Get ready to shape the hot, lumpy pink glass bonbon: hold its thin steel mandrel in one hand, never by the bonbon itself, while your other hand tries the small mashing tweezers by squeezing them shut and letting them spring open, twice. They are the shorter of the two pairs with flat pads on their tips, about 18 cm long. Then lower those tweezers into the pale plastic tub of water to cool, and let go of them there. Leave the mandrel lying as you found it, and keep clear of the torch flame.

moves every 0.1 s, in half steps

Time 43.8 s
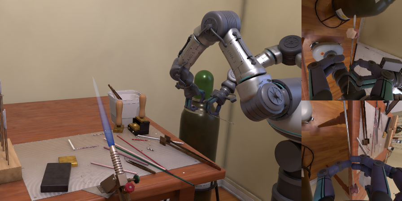C515 R553586530442571460441430460000t500494584i508503585m492503585e627529553 L546581538548582533567442547022t500517584i508483585m492484585e547508490

L512522507
L510516506
L507512504
L505508503
hold
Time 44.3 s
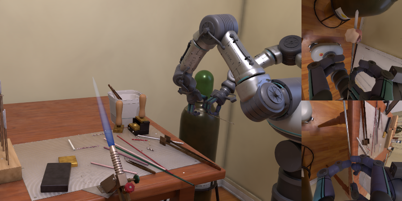C515 R553586530442571460441430460000t500494584i508503585m492503585e627529553 L549586539547582533567443547022t500517584i508483585m492484585e547510492

hold
hold
Lt500496500i500504500m500503500
Lt500495500i500505500m500505500
Li500505500m500505500
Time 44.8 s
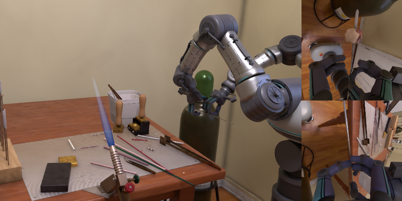C515 R553586530442571460441430460000t500494584i508503585m492503585e627529553 L549586539547582532567443547018t500515584i508486585m492486585e547510492

Lt500497500i500505500m500505500
Lt500497500i500505500m500505500
Li500505500m500505500
Lt500497500i500505500m500505500
Lt500497500i500505500m500505500
